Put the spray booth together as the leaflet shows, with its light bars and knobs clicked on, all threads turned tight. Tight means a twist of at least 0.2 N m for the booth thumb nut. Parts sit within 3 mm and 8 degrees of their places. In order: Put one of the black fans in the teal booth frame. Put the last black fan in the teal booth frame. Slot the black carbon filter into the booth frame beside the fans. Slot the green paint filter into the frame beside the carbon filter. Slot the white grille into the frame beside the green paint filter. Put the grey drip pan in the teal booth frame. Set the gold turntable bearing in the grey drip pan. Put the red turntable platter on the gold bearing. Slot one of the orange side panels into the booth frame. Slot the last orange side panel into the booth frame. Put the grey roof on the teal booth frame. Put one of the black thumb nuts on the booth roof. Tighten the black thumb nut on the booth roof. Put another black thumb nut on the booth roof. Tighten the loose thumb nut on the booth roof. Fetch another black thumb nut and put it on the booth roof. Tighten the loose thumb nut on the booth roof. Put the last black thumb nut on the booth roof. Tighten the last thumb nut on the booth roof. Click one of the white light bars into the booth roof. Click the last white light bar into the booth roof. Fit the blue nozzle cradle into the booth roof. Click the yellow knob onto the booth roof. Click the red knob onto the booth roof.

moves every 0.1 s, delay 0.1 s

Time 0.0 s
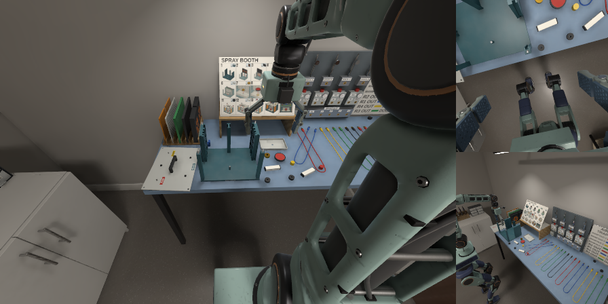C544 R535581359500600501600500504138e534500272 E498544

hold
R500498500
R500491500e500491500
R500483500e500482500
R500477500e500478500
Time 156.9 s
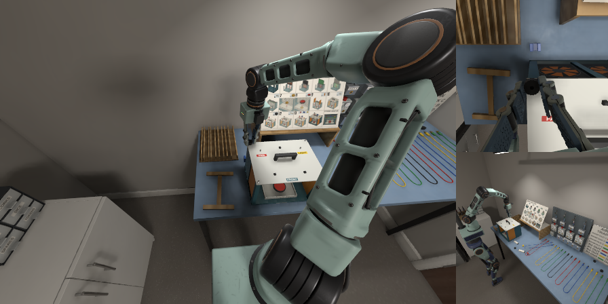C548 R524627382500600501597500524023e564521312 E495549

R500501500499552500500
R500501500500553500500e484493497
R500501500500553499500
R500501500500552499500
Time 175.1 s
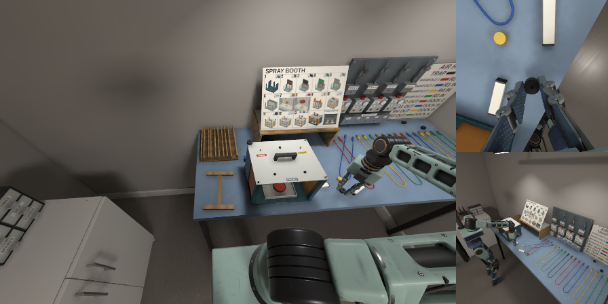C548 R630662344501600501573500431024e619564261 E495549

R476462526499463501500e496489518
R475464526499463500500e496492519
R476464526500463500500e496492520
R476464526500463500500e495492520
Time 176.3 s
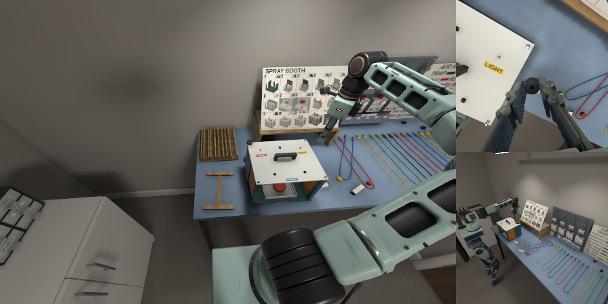C548 R598614378500600500560500580024e610553289 E495549

R479487523501468500500e490503525
R483506518500474500500
R491523510500485500500
R497530503
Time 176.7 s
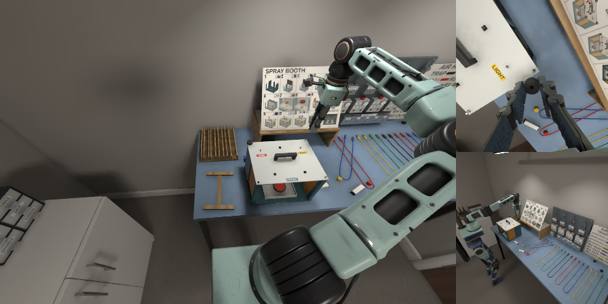C548 R589611387500600500520500598024e605553301 E495549

R501521500
hold
hold
hold
hold
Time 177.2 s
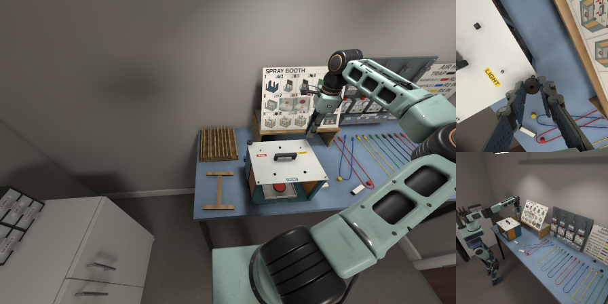C548 R589618387500600500518500598024e606557301 E495549

R500507500
R500514500e503508501
R500513500e503508500
R500508501e502505500
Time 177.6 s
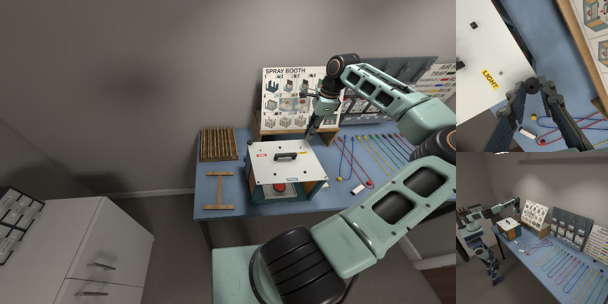C548 R589622387500600500518500598024e607558301 E495549

R500506500e502505500
R500507500e501503500
R500506500e501502499
R500504500
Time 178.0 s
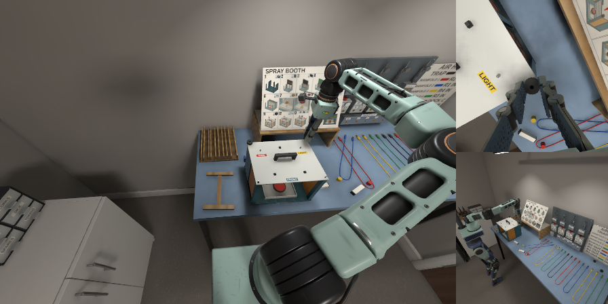C548 R589624387500600500519500598024e607560301 E495549

R500502500
hold
hold
hold
hold
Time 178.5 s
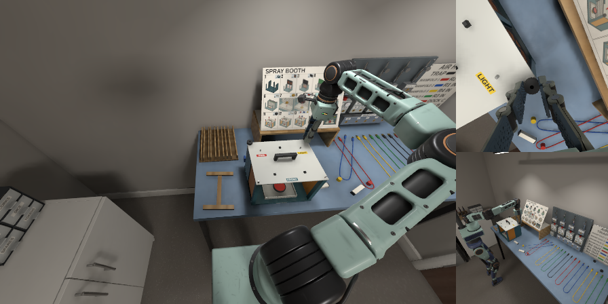C548 R589626387500600500519500598024e608561301 E495549

R499500499500521500500
R499500499500543500500e498493499
R500500500500550500500
R500500500500551500500e496489499
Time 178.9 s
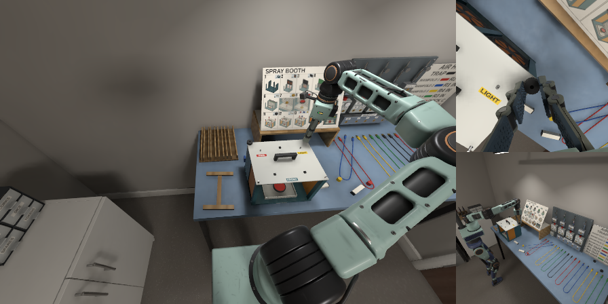C548 R589626387500600500556500583024e607559301 E495549

R500500500500551500500e496490499
R500500500500551500500
R500500500500550500500e495488500
R500500500499551500500e495490500
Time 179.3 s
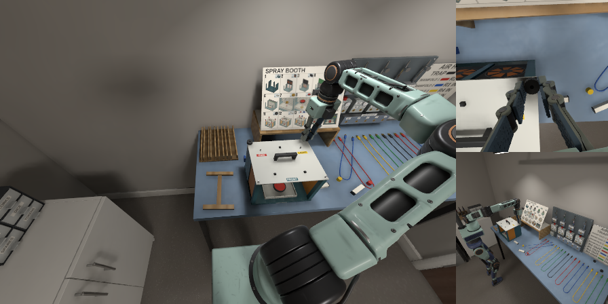C548 R589625387500600501598500520024e605554300 E495549

R500500500499551500500
R500500500500551500500e494488500
R500500500500550499500
R500500500499550499500e493489501
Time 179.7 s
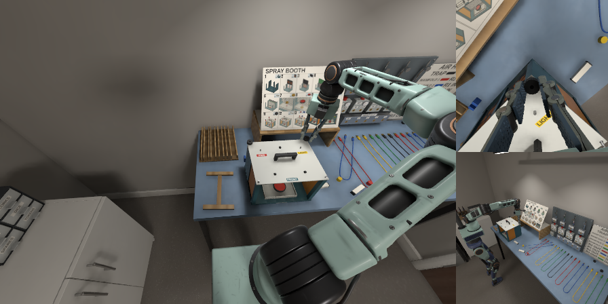C548 R589625387499600501584501446024e603549300 E495549

R500500500499551500500
R500500499499551500500e492488501
R500500499499551499500
R500500499499550499500e490487502
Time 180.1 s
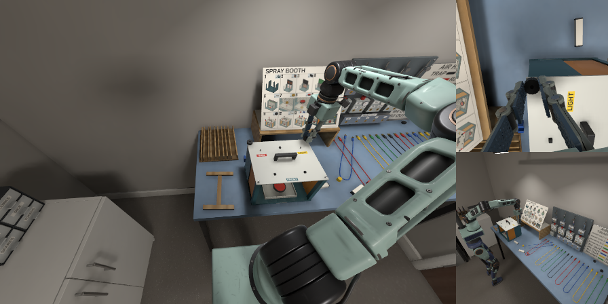C548 R589625387499600501522501403024e600544300 E495549

R500500499499551499500
R500500499499551500500e490489502
R500500499499551500500
R500500499499551500500e489489503
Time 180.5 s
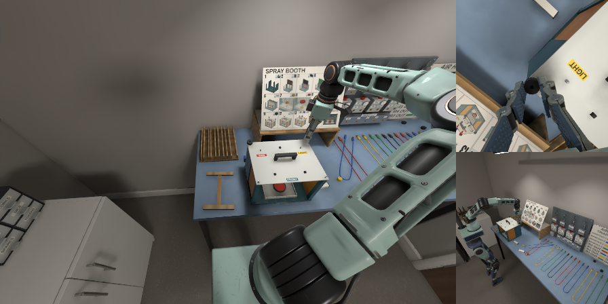C548 R589625387500600501448501414024e595538301 E495549

R500501499499551500500
R500501499499547500500e482484505
R500501499499529500500
R500500499499510500500
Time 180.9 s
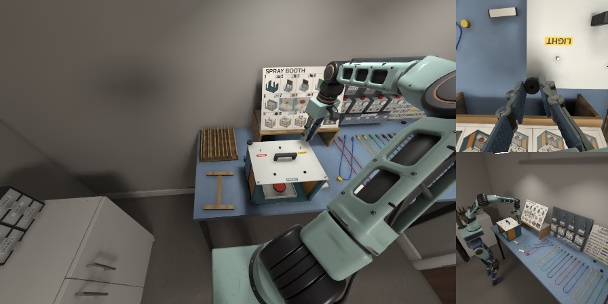C548 R589626388500600501405500469024e589532302 E495549

hold
hold
R500501499500499500511e497498501
R500501499500495500500e494495501
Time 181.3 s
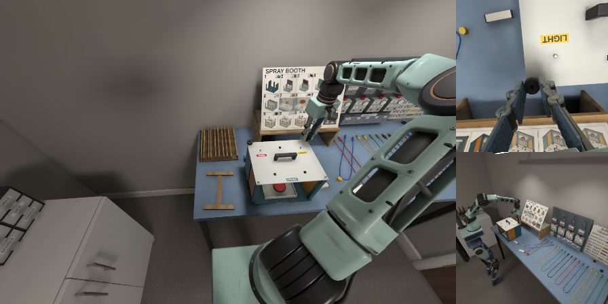C548 R589626387500600500404500472024e588531303 E495549

R500500500500477500500e498499501
R499499500500458500500
R500500500500449500500e512510497
R500500500500447500500
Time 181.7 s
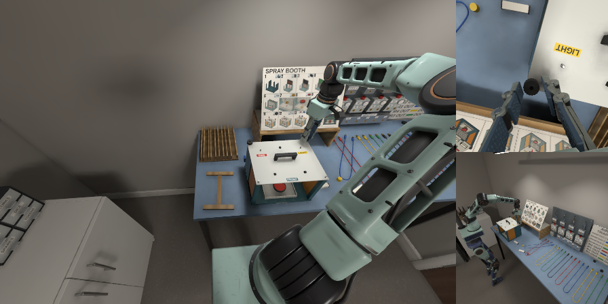C548 R589625387500600500424500435035e587531302 E495549

R501500500500447501500e514513498
R500500500500447501500
R501500500500446500500e513514498
R500500500500446500500
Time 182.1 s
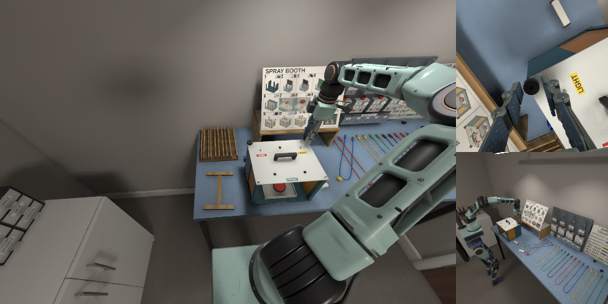C548 R589626387500600500495500400035e593536301 E495549

R500500500500447500500e512514499
R499500501500447500500
R500501500500447500500e510514499
R500501500500447500500
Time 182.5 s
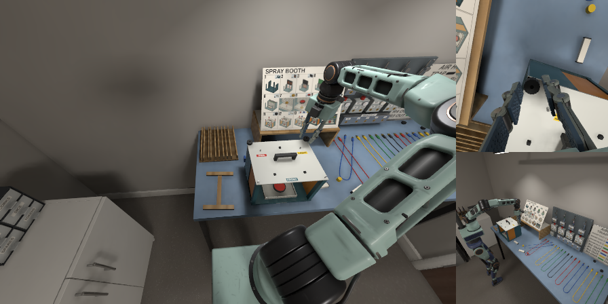C548 R589626387500600500569500428035e598542301 E495549

R500500500500447500500e509514499
R499499501500447500500
R500500500500447500500e508514500
R500500500500447500500
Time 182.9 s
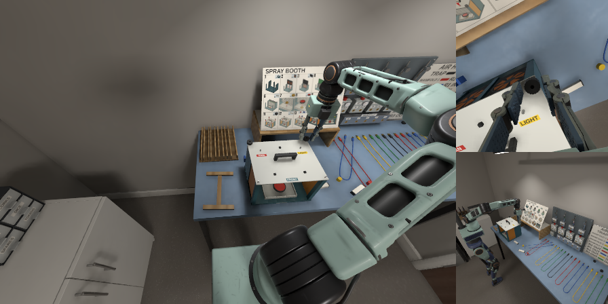C548 R589625387500600500600500500035e602547300 E495549

R501501500500447500500e507514500
R500501500500446500500
R500500500500447500500e505512501
R499500500500447500500
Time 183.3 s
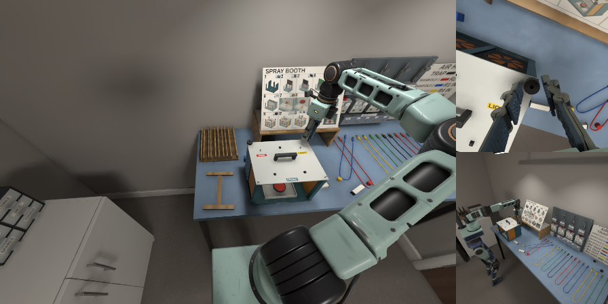C548 R589626387500600500569500573035e605553300 E495549

R500500500500447500500e505512501
R500500500500447500500
R500501500500447500500e504512501
R500500500500447500500
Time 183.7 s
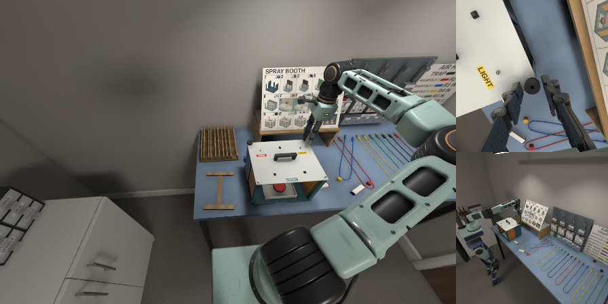C548 R589626387500600500495500600035e607558301 E495549

R500500501500447500500e503511500
R500500500500447500500
R500500500500447500500e503510500
R500500500500447500500
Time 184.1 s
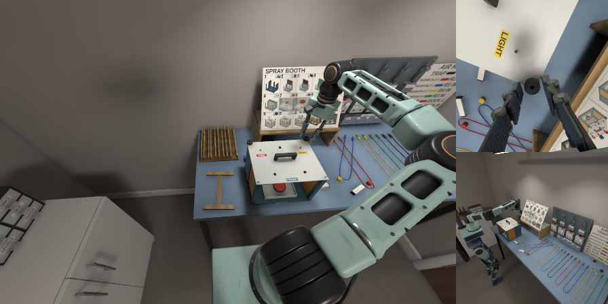C548 R589626387500600500424500565035e608563301 E495549

R500501500500447500500e502509501
R499500501501450500500
R500500500500469500500
R500500500500489500500
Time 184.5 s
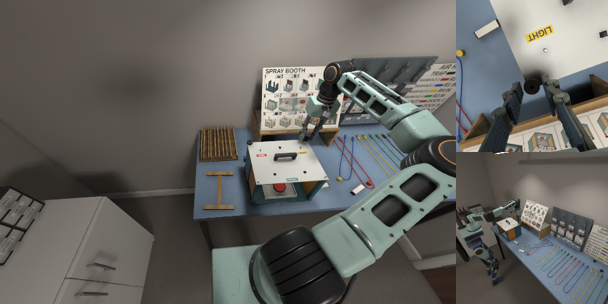C548 R589626387500600500400500497035e609566302 E495549

hold
R500500500
R500500500500501500478
R500500500
